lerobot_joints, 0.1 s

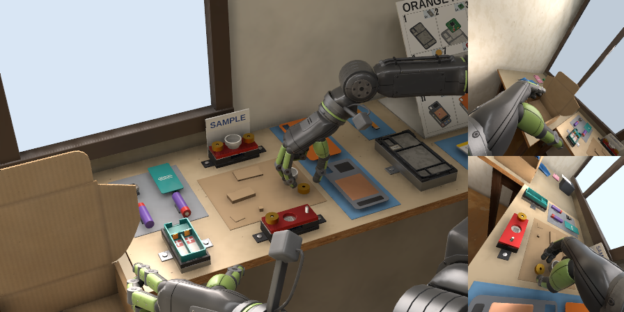R joints 90 38 -90 88 95 -53 -7, 552 -95 35, -1 0 -100, 57 82 0, 33, tips 14 23 125, 23 70 125, 6 71 125, -10 40 66, -22 39 59. L joints -18 53 94 142 89 -90 87, 275 405 289, 76 -53 -38, -60 -79 -9, 96, tips 15 12 123, 21 -106 124, 4 -106 125, -13 -107 122, -28 -104 102. Torso joints 273. Base. Camera -271 795 900, 63 -54 -56, -67 -74 -4
{"right_j1.pos": 90.4, "right_j2.pos": 38.4, "right_j3.pos": -90.3, "right_j4.pos": 87.9, "right_j5.pos": 95.2, "right_j6.pos": -53.3, "right_j7.pos": -7.1, "right_grip.pos": 34, "right_thumb_x.pos": 14.4, "right_thumb_y.pos": 22.6, "right_thumb_z.pos": 124.6, "right_index_x.pos": 23.4, "right_index_y.pos": 70.2, "right_index_z.pos": 125.3, "right_middle_x.pos": 6.2, "right_middle_y.pos": 70.6, "right_middle_z.pos": 125.3, "right_ring_x.pos": -9.8, "right_ring_y.pos": 40.4, "right_ring_z.pos": 65.9, "right_little_x.pos": -21.5, "right_little_y.pos": 38.8, "right_little_z.pos": 59.4, "left_j1.pos": -18.2, "left_j2.pos": 53.2, "left_j3.pos": 94.1, "left_j4.pos": 141.9, "left_j5.pos": 89.0, "left_j6.pos": -89.8, "left_j7.pos": 87.5, "left_grip.pos": 100, "left_thumb_x.pos": 15.0, "left_thumb_y.pos": 12.0, "left_thumb_z.pos": 123.1, "left_index_x.pos": 21.1, "left_index_y.pos": -105.7, "left_index_z.pos": 124.2, "left_middle_x.pos": 4.0, "left_middle_y.pos": -106.2, "left_middle_z.pos": 125.3, "left_ring_x.pos": -12.6, "left_ring_y.pos": -106.9, "left_ring_z.pos": 121.5, "left_little_x.pos": -28.2, "left_little_y.pos": -104.4, "left_little_z.pos": 102.2, "t1.pos": 273.2, "forward.pos": 0.0, "left.pos": 0.0, "turn_left.pos": 0.0}

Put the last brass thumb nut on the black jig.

{"right_j1.pos": 90.0, "right_j2.pos": 38.3, "right_j3.pos": -90.4, "right_j4.pos": 87.8, "right_j5.pos": 95.0, "right_j6.pos": -53.1, "right_j7.pos": -7.2, "right_grip.pos": 34, "right_thumb_x.pos": 14.4, "right_thumb_y.pos": 21.9, "right_thumb_z.pos": 124.4, "right_index_x.pos": 23.5, "right_index_y.pos": 70.3, "right_index_z.pos": 126.0, "right_middle_x.pos": 6.2, "right_middle_y.pos": 70.4, "right_middle_z.pos": 125.2, "right_ring_x.pos": -9.8, "right_ring_y.pos": 40.3, "right_ring_z.pos": 66.4, "right_little_x.pos": -20.6, "right_little_y.pos": 38.7, "right_little_z.pos": 59.4, "left_j1.pos": -18.2, "left_j2.pos": 53.2, "left_j3.pos": 94.1, "left_j4.pos": 141.9, "left_j5.pos": 89.0, "left_j6.pos": -89.8, "left_j7.pos": 87.5, "left_grip.pos": 100, "left_thumb_x.pos": 15.0, "left_thumb_y.pos": 11.9, "left_thumb_z.pos": 123.1, "left_index_x.pos": 21.1, "left_index_y.pos": -105.6, "left_index_z.pos": 124.2, "left_middle_x.pos": 4.0, "left_middle_y.pos": -106.2, "left_middle_z.pos": 125.3, "left_ring_x.pos": -12.6, "left_ring_y.pos": -106.9, "left_ring_z.pos": 121.5, "left_little_x.pos": -28.2, "left_little_y.pos": -104.4, "left_little_z.pos": 102.2, "t1.pos": 273.2, "forward.pos": 0.0, "left.pos": -0.1, "turn_left.pos": 0.0}
